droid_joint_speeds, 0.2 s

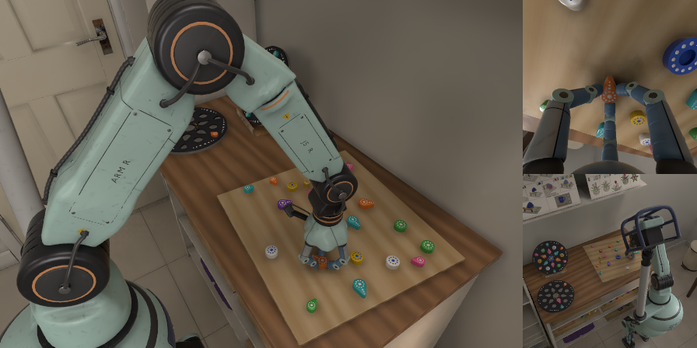R joints 12 27 115 5 29 -11, 412 -93 30, 0 1 -100, 100 -10 0, 21, tips 0 -19 146, 16 9 146, -16 10 145. Torso joints 258. Base. Camera 67 -451 721, 37 66 -66, 85 -52 -5

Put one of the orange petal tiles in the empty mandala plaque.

[0.00, -0.06, 0.00, -0.01, 0.06, 0.01, 0.96, 0.000, 0.000, 0.000, -0.005, -0.006, -0.005, 0.005, -0.002, -0.004, 0.000, 0.000, 0.000, 0.00]
